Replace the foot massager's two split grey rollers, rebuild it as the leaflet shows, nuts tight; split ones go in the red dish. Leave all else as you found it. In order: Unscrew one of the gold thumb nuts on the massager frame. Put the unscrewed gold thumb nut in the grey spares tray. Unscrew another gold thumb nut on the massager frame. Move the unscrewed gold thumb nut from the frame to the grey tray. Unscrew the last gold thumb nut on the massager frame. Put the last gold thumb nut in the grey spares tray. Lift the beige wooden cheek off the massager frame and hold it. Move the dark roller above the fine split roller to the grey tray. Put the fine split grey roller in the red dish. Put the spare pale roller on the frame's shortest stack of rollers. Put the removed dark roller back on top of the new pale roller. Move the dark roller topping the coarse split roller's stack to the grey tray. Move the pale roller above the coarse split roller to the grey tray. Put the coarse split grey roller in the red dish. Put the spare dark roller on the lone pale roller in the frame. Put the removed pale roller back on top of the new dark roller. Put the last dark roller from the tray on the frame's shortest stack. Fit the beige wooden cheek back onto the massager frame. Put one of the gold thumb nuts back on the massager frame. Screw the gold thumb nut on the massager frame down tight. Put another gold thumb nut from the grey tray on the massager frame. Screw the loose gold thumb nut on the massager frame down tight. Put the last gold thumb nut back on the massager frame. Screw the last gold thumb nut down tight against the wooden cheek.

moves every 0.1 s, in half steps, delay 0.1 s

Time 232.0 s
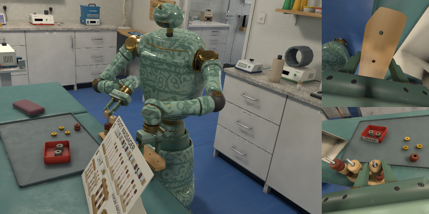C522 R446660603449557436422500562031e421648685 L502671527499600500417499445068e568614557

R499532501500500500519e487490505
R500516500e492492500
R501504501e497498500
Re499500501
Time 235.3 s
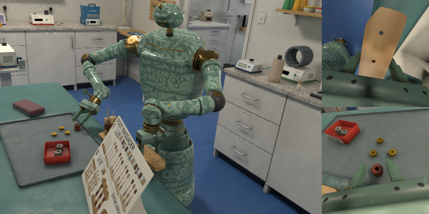C522 R405681616453557433418500557050e399620711 L502671527499600500417499445068e568614557

R500524500
R501520501
R501512501
hold
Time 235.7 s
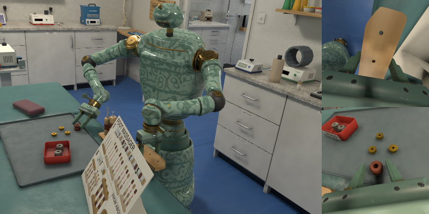C522 R405685616454558433418501557050e400622710 L502671527499600500417499445068e568614557

hold
R501498501500500500477
hold
hold
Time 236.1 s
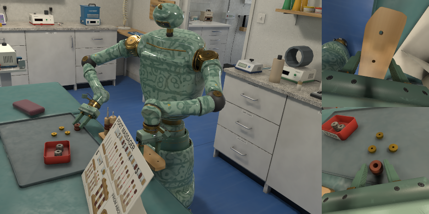C522 R405685616454558433418501557032e400622711 L502671527499600500417499445068e568614557

hold
hold
R500498500500500500495
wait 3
R501480501499500501500
R501460501
R510446498500502503500
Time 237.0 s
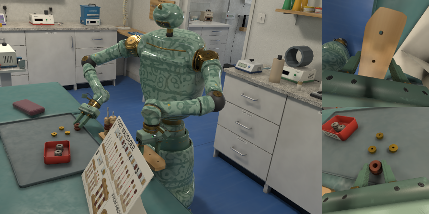C522 R405683616453557433418500557031e399621711 L502671527499600500417499445068e568614557

R522440493499504501500
R546430485499508501500
R567422477497510503500e505522447
R579416472497512503500
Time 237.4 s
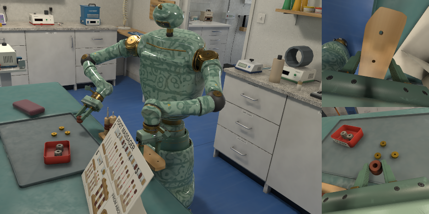C522 R412669614450556434420500560031e399622706 L502671527499600500417499445068e568613557

R582410469497512503500
R581408471499510501500
R581408471499508501500
R578422474500502500500
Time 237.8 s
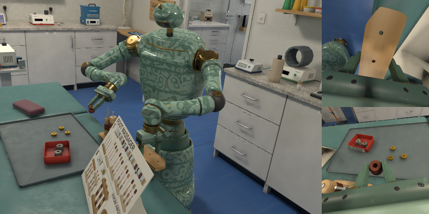C522 R429649608445555437425500566031e408634686 L502671527499600500417499445068e568613557

R572444477501496499500e571556421
R564472483501492499500
R553492489501490499500
R532500494
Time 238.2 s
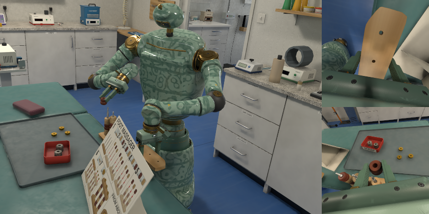C522 R444640604448556436422500563031e420643674 L502671527499600500417499445068e568614557

R511500499501496499500
hold
hold
R500514500
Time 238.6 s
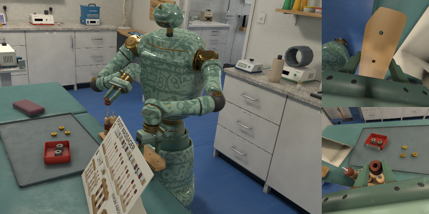C522 R446640603450557435421500561031e421643674 L502671527499600500417499445068e568614557

R499526501
R497530503
R500530503499500499500
R501530501
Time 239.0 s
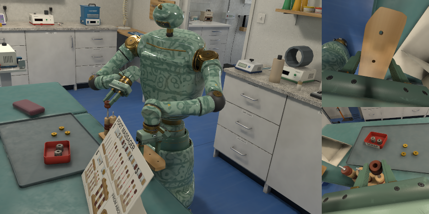C522 R446645603450557435421500561031e417641676 L502671527499600500417499445068e568614557

R501530501
R500530503
R500528503
R500536503
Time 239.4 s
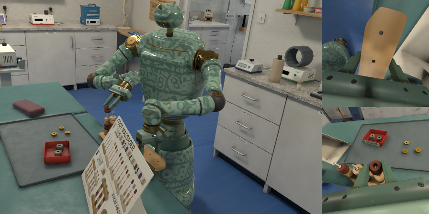C522 R446650603449555434421501561032e415639678 L502671527499600500417499445068e568613557

R500540503
R500524500
R500520503501500501519
R499512501
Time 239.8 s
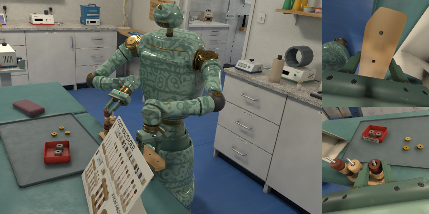C522 R446657603450557435421500561031e414639679 L502671527499600500417499445068e568614557

R500504500
hold
hold
hold
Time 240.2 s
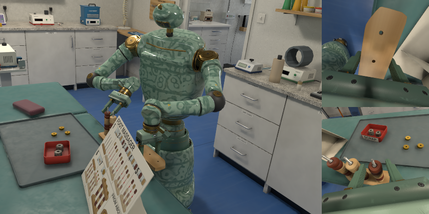C522 R446659603450557435421500561050e414639679 L502671527499600500417499445068e568614557

hold
R511484512e506506500
R518468525e517518502
R524462530e530532506
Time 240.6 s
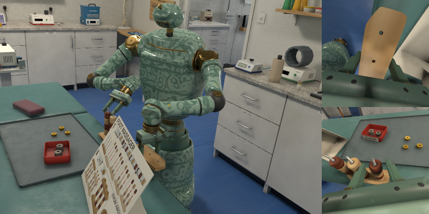C522 R448655606450557435421500561050e416641679 L502671527499600500417499445068e568614557

R524464530e536536505
R516476518499502499500e514508491
Re483474477
Re469456469
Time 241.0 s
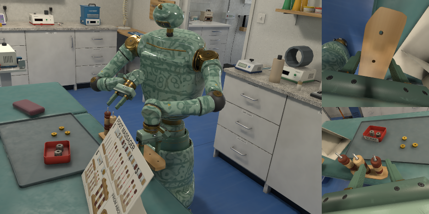C522 R451650610450557435421501561050e418642677 L502671527499600500417499445068e568613557

Re466450466
R500498500e470446465
R500496500500500500500e471440463
R500498500e474434460
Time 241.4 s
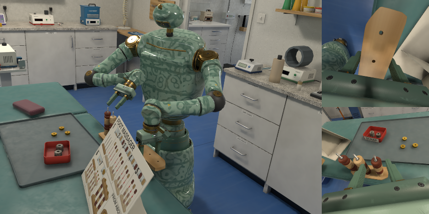C522 R451650610450557435421501562050e412631670 L502671527499600500417499445068e568613557

Re477430457
Re482422454
Re489416452
R503498500e496412451
